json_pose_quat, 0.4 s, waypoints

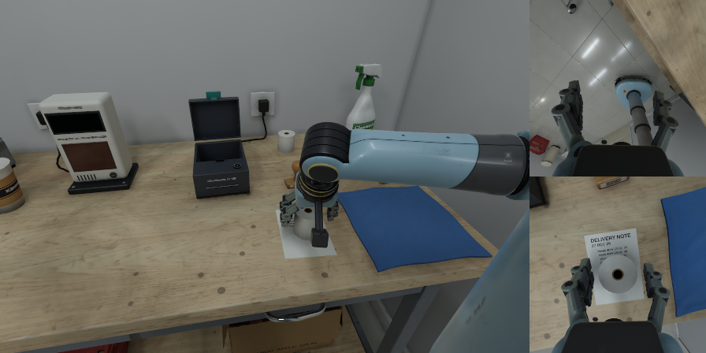R 299 -477 38, 23 -35 -91, -82 -57 1, 80. L 614 241 227, 0 0 -100, 0 -100 0, 104. Camera 122 -72 428, 48 -68 -55, -81 -58 0
{"right": {"position": [0.299, -0.477, 0.038], "rotation": [0.106, 0.866, -0.450, 0.189], "gripper": 0.080}, "left": {"position": [0.614, 0.241, 0.227], "rotation": [0.000, -1.000, 0.000, 0.000], "gripper": 0.104}}

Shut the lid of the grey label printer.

{"right": {"position": [0.307, -0.466, 0.111], "rotation": [0.104, 0.866, -0.450, 0.193], "gripper": 0.059}}
